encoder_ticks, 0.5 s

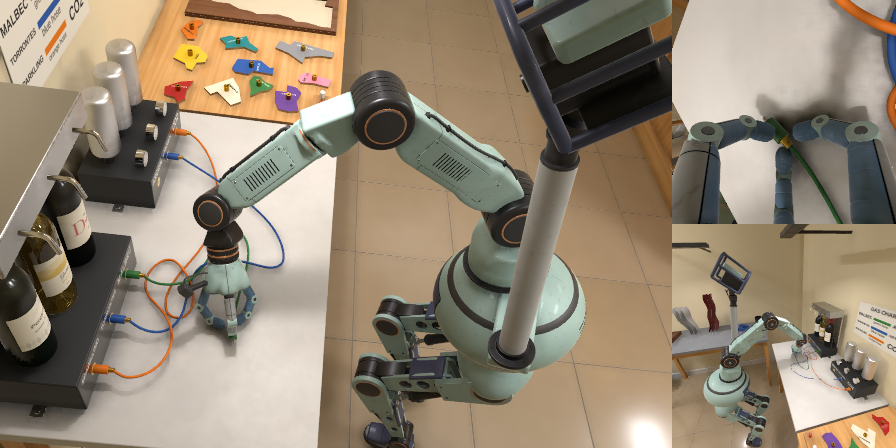R joints -26 38 87 32 54 60, 410 351 790, -28 42 -86, 48 -71 -50, 22, tips 0 -19 133, 17 9 133, -17 9 132. Torso joints 161. Base. Camera 122 913 1831, 13 -65 -75, -94 -33 12
1754,2484,3039,2408,2661,2735,22,0,-19,133,17,9,133,-17,9,132,161,0,0,2048

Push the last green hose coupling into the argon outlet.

1755,2491,3038,2410,2656,2731,22,0,-19,133,17,10,133,-17,10,132,161,0,0,2048
